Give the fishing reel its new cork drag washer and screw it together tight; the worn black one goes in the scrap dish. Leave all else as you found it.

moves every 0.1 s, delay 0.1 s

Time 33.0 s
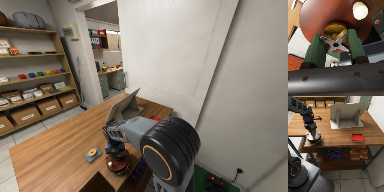C528 R462641334499600501594500534040e516547278

R500500499500438499500
R500500499500438499500
R500500499499439499500
R500500498500439499500
R500500498500438499500
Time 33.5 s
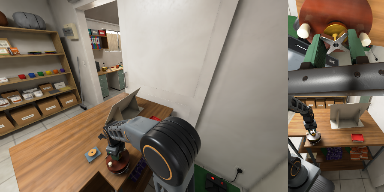C528 R462641334499600500512500599040e516547278

R500500498500438499500
R500500498500438499500
R500500498500438499500
R500500498500439499500
R500500498500440499500
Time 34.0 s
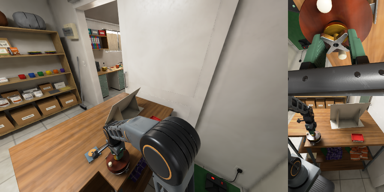C528 R462641334499600499416499554040e516547279

R500500498500444499500
R500500498500451499521
R500500498500470499500
R500500498500488499500
hold
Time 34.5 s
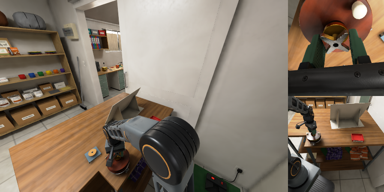C528 R462640334499600499402499478048e516547279

hold
hold
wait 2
R501501498501516500500
R501501498501533500500
R501500499500546500500
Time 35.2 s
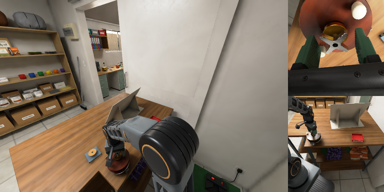C528 R462641334500600499401500485061e516547279

R501500499500554500500
R501500499501559500500
R500500498501560500500
R500500499501560501500
R500501499501559501500
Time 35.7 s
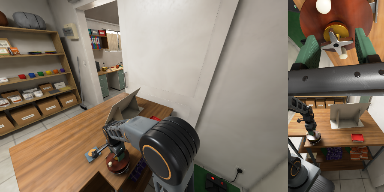C528 R462640334500600500431500573061e516547279

R501500499500559500500
R501500498500559500500
R501501499500560500500
R501501498501560500500
R500500499501560500500
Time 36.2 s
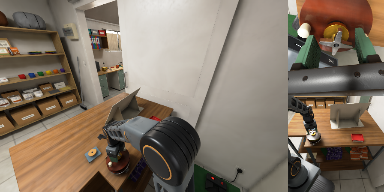C528 R462640334499600500531500595061e516547279

R500500499501558500469
R501500499500551501500
R501500498500541501464
R501500498500524500500
hold
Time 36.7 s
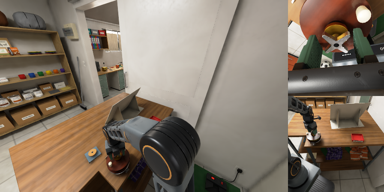C528 R462640334500600500596500530052e516547278

R500501499500501500500
R500501499500497500500
R500500499500482500500
R500500499500464500500
R500499499500450500500
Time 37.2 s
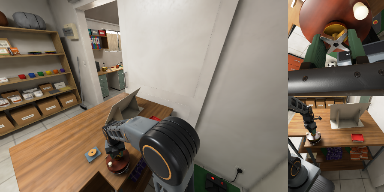C528 R462640334500600500595500532040e516547279

R500499499500442500500
R500499498500439500500
R500499498499438500500
R500499498499438500500
R500499498499439500500
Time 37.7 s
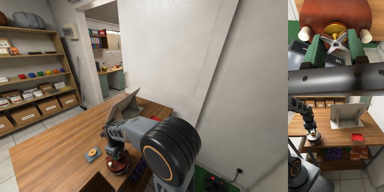C528 R462640334499600500524500597040e516547278

R500499498499445500500
R500499498500454500500
R500500498500473500500
R500500498500490500500
hold
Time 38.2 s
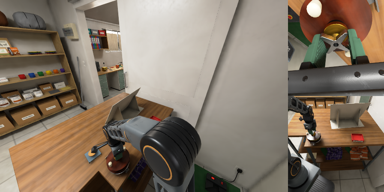C528 R462640334499600500442500581040e516547278

R500500498500500500500
R500499498
R500493498
R501487499500502500500
R506485505500510500500
R511487513500520500500
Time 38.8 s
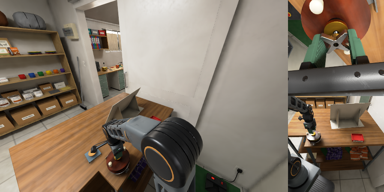C528 R462637334500600500441500580040e517547278

R518491522500531500500
R522496527501539500500
R524502529501542500500
R525507529501542500500
R525512528500542500500
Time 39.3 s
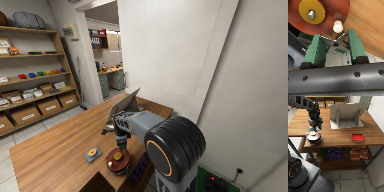C528 R471634346499600500493500600040e518547280

R525517527500542500500
R525526526501541500500
R523534525501538500500
R518541519501530500500
R512544512500521500500
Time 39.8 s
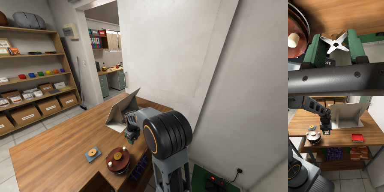C528 R484645361499600500562500578040e516550291

R507538505500511500500
R504530502501505500500
R501519499
R500512498
R500505498
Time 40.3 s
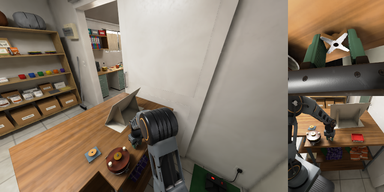C528 R487662365499600501578500563040e513555302

R501502499
hold
hold
R501501499500500500512
hold
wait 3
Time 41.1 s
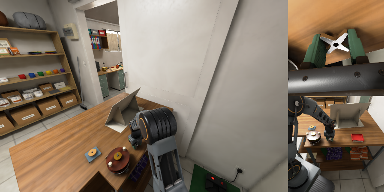C528 R487663365499600501578500563041e513555303

hold
hold
hold
R500495498500500500504
R500488498
R499476497500499500500
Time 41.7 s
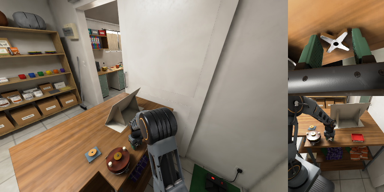C528 R487662365500600501577500563052e513555303

R498465495500496500500
R493458489500491500500
R486456483500485500500
R479461475500478500500
R474470468500473500500
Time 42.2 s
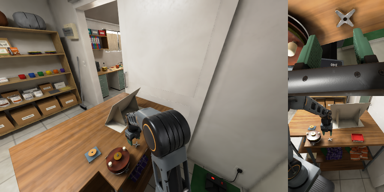C528 R483643360499600501566500575056e516550291

R471481463500469500500
R469489460499466500500
R470498460499467500500
R473505463500470500500
R480511472500477500500
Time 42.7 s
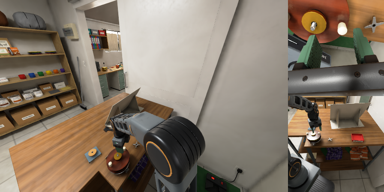C528 R467635341500600500515500599056e518547279

R487515480499484500500
R494519490499492500500
R498521496
R501517498
R501511499500500501474
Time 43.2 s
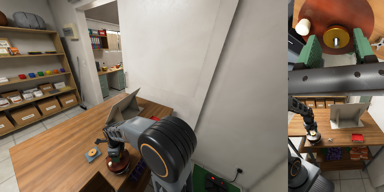C528 R462644334500600500495500600056e515547280

R501506499
hold
hold
R501500498
hold
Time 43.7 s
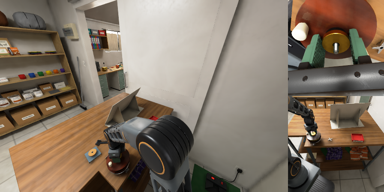C528 R462646334499600500495500600045e514548281

hold
hold
R501494499
R501487499
R500482499
R501481500
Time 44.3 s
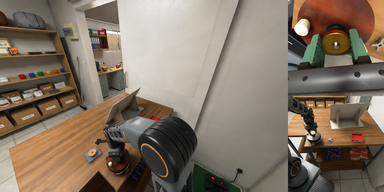C528 R462642334499600500495500600044e515547280

R502482508500502500500
R505485519500505500500
R508492534500508499500
R512499545500510499500
R513508551501511500500
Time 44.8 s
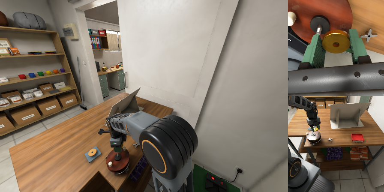C528 R464635345500600499503501600044e516547281

R514516551501511500500
R513526547501510500500
R511535541501509500500
R509543530501507500500
R506547520501505500500
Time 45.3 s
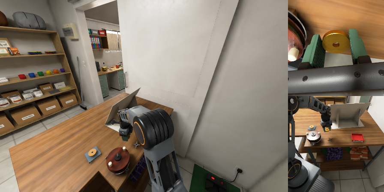C528 R471647370500600500521500598044e509554299

R504542510
R502533504
R501522499
R500513498
R500506498
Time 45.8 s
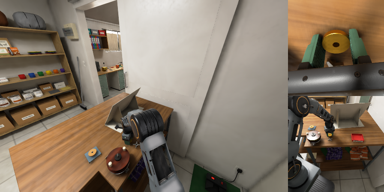C528 R472664374500600500524500597044e505562310

hold
hold
R501501499500500500510
hold
hold
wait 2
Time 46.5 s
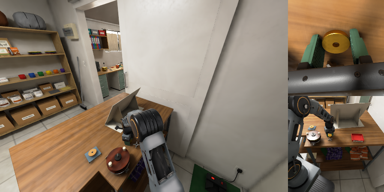C528 R472665374500600500524500597051e505562311

hold
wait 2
R500496498
R500490498500500500497
R500478497
R500468494500499500500
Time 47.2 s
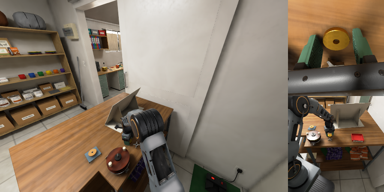C528 R472662374500600500524500597054e505562310

R498459488500498500500
R496457480500496500500
R494460471500494500500
R492466463500492500500
R490476457500491500500
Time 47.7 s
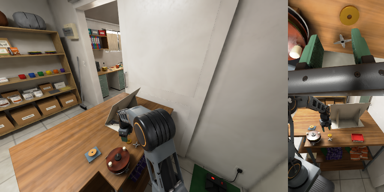C528 R469642365499600500517500598051e510553298

R489484453500491500500
R489492452500490500500
R490498452499490500500
R492504459499492500500
R494509468500494500500
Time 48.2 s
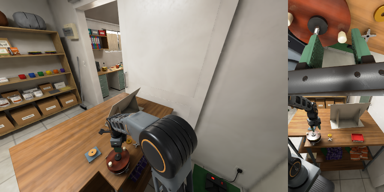C528 R464636341500600500500500600051e516547281

R496515480500496500500
R499519490
R500521496
R501520498
R501516499
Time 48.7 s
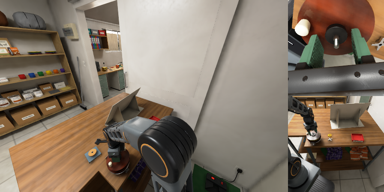C528 R462644334500600500496500600051e515547280

R501512499
hold
hold
hold
R500500499500500500474
hold
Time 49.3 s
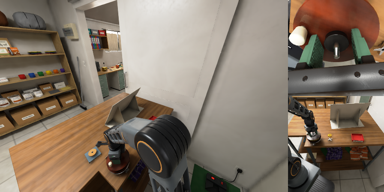C528 R462648334500600500496500600051e513548282

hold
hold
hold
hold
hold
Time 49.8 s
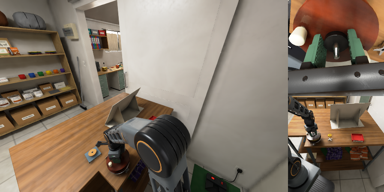C528 R462648334500600500496500600040e513548282

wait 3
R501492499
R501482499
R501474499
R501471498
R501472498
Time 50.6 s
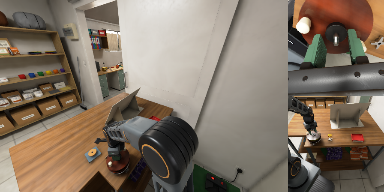C528 R462640334500600500496500600040e516547279

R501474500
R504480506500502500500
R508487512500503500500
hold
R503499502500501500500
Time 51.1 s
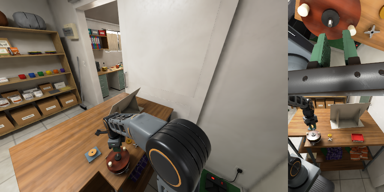C528 R464629338499600500498500600025e519546276

hold
hold
R499507495500498500527
R497513491500497500500
R496521490500497500500
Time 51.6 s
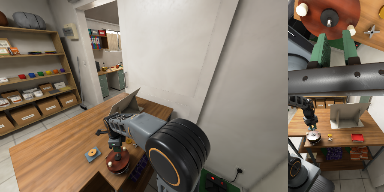C528 R464631337499600500497500600025e519546276

R496526490500497500500
R498527493
R500523496
R501521498
R500518499
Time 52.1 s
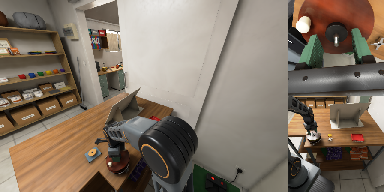C528 R462643334500600500494500600052e516547279

R501514499
R501509499
hold
hold
R500501498500499500473
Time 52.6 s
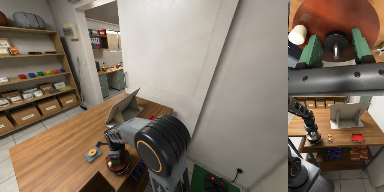C528 R462648334500600500494500600052e513548282

hold
R501501498500500500500
hold
hold
hold
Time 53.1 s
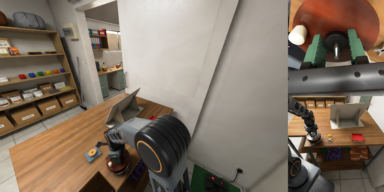C528 R462648334500600500494500600040e513548282

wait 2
R501492499
R501483499
R500474499
R500471499
R500470499
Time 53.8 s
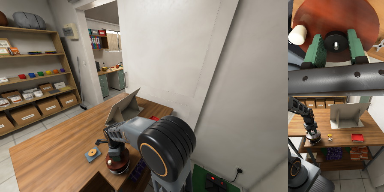C528 R463642334500600500494500600039e515547279

R501472500
R505479506500502500500
R510487514500504500500
R517496527500508500500
R523503537501510500500
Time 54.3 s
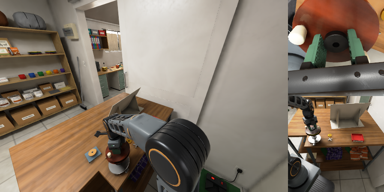C528 R464630337499600499496501600039e519546276

R527509544501511500500
R529513545501512500500
R530516544500512500500
R530517543500512500500
R530518542501512500500
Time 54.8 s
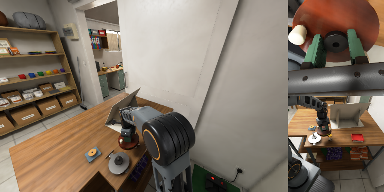C528 R477635360499600499516501599039e516549288

R530520542501512500500
R530522541501512500500
R530524540500512500500
R528526537500511500500
R525527533501510500500
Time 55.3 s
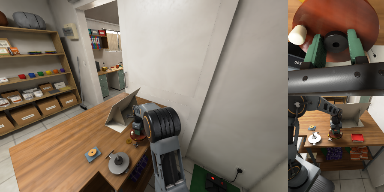C528 R493645382499600499537501593039e516556306

R519526524501508500500
R512522514501505500500
R506517506
R502511501
hold
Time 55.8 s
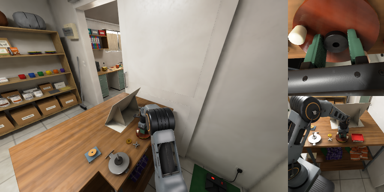C528 R501658394499600500548500588039e518564318

R500501498
hold
hold
R500502498500500500512
hold
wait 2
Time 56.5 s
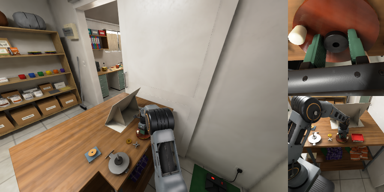C528 R501659394499600500548500588045e517565318

hold
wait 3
R500489498
R500477497500502500500
R496471491499509498500
R491475482497518496513
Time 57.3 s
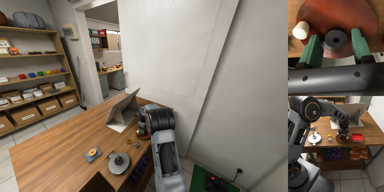C528 R501654394499600500549500587051e518563316

R483478473495529494500
R479481466493538493500
R477484462492542493500
R476486461491542494500
R476487459489542497500
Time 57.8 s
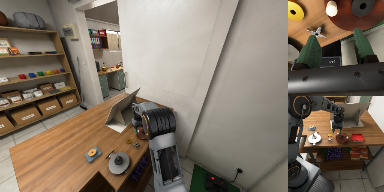C528 R492643380507599488587500550062e515558308

R475489459489542499500
R474491459489542500500
R473491459489542501500
R473492459489542504500
R473494460489542506500
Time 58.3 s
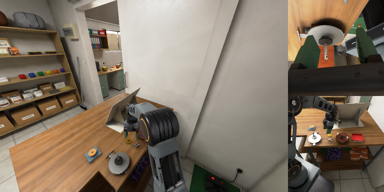C528 R478637359493595469597500477064e514554300

R473495460490542507500
R473497461492541508500
R475500462493540509500
R478504467495536509500
R485508477497525506500
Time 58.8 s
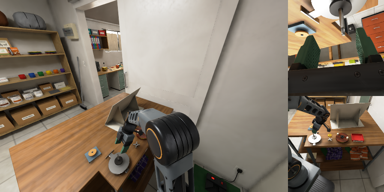C528 R464635340458586472556500417064e519548284

R493510488498514504500
R498508495499506502500
hold
hold
hold
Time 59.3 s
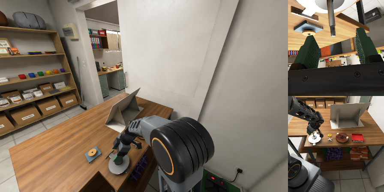C528 R460638333447582481533500406064e521546279

R500508499
R500517499
R500525499
R501528499
R501528499
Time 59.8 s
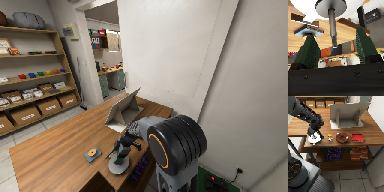C528 R460644333447582481533500406064e519547282

R501526499
R501519498
R501512498
R500506499
R500502499
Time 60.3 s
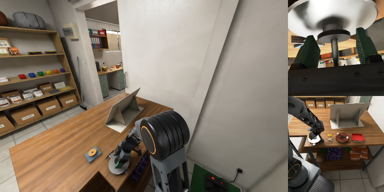C528 R460655333447582481533500406064e515550290

hold
R500501499500500500479
hold
hold
hold
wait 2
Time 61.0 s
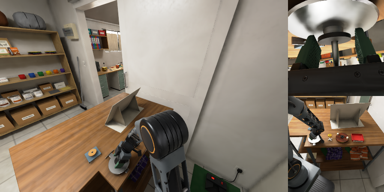C528 R460656334447582481533500406057e515550291

hold
hold
R501501498500500500492
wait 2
R501491498
R501481498
R500473498
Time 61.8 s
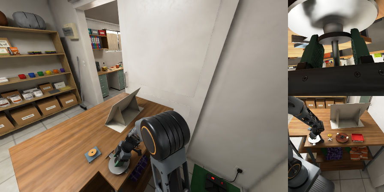C528 R460653333447582481533500406049e516549289

R500471498
R501469499
R502470500
R505476506501502500500
R509483515500503500500
